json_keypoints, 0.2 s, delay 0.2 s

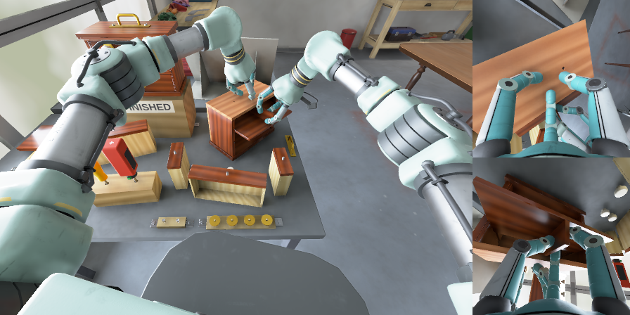R 665 43 950, 13 47 -87, -82 54 17, 19, tips 0 -2 144, 24 14 149, -15 17 146. L 718 125 993, 45 -18 -88, 81 -33 48, 31, tips 0 23 147, 20 -13 146, -21 -13 147. Base. Head 13 47. Camera 102 18 1322, 66 16 -73, 23 -97 0
{"right": {"points": [648.9, -13.2, 1054.6, 680.9, 32.7, 946.7, 648.9, 53.8, 953.1], "thumb": [0.0, -1.7, 143.9], "index": [24.0, 13.6, 149.3], "middle": [-15.2, 17.3, 145.9]}, "left": {"points": [664.2, 146.5, 1097.8, 738.5, 116.6, 1004.9, 696.7, 133.3, 980.3], "thumb": [0.0, 23.2, 146.9], "index": [19.5, -13.1, 146.5], "middle": [-20.8, -12.7, 146.7]}, "base": [0.0, 0.0, 0.000], "head": [0.233, 0.820]}

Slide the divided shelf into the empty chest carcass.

{"right": {"points": [650.4, -12.5, 1053.1, 683.5, 33.0, 945.2, 650.0, 55.0, 951.9], "thumb": [0.0, -3.6, 143.8], "index": [25.0, 14.4, 149.3], "middle": [-16.3, 18.0, 145.9]}, "left": {"points": [665.4, 146.8, 1085.9, 742.5, 116.1, 994.1, 693.4, 135.8, 965.9], "thumb": [0.0, 23.1, 146.9], "index": [19.8, -17.9, 147.9], "middle": [-23.3, -24.9, 149.6]}, "base": [0.1, 0.0, 0.000]}
